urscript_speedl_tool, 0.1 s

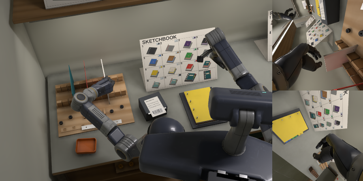R 376 1132 1057, 61 75 -24, -29 50 81, 9, tips 15 30 124, 15 64 126, 6 44 74, -10 40 66, -21 39 60. L -207 1241 1075, -9 42 90, -99 5 -12, 12, tips 15 -33 124, 24 -60 125, 6 -61 126, -10 -40 66, -22 -39 59. Base. Camera 1422, -3 77 63, 100 4 0

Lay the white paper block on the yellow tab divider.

speedl(in_tool([0.000, 0.000, 0.000, 0.00, 0.00, 0.00]), a=5) # right
rq_move(231) # right
set_thumb([0.000, 0.000, 0.000]) # right
set_index([0.000, 0.000, 0.000]) # right
set_middle([0.000, 0.000, 0.000]) # right
set_ring([0.000, 0.000, 0.000]) # right
set_little([0.000, 0.000, 0.000]) # right
speedl(in_tool([0.074, 0.000, 0.035, -0.06, 0.00, -0.03]), a=5) # left
rq_move(222) # left
set_thumb([0.000, 0.000, 0.000]) # left
set_index([0.000, 0.000, 0.000]) # left
set_middle([0.000, 0.000, 0.000]) # left
set_ring([0.000, 0.000, 0.000]) # left
set_little([0.000, 0.000, 0.000]) # left
set_base([0.000, 0.000, 0.00])
